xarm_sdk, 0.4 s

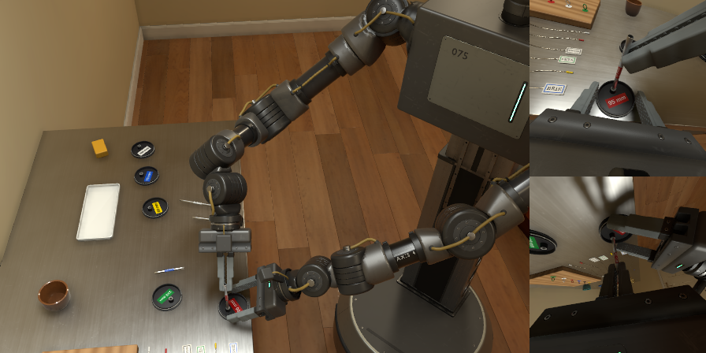R 680 -238 965, 54 46 -71, -64 77 2, 5. L 675 -223 900, 55 -66 -52, -77 -64 0, 65. Camera 1123 257 1961, -53 -46 -71, -65 76 -1
right.set_servo_cartesian([680.3, -237.9, 964.6, 178.7, 45.0, -141.0])
right.set_gripper_position(37)
left.set_servo_cartesian([674.6, -222.8, 899.8, 179.9, -59.0, -50.0])
left.set_gripper_position(503)

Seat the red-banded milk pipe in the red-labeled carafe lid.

right.set_servo_cartesian([680.6, -237.4, 963.8, 178.7, 45.0, -141.0])
right.set_gripper_position(122)
left.set_servo_cartesian([674.6, -223.0, 898.7, 180.0, -58.8, -50.1])
left.set_gripper_position(456)
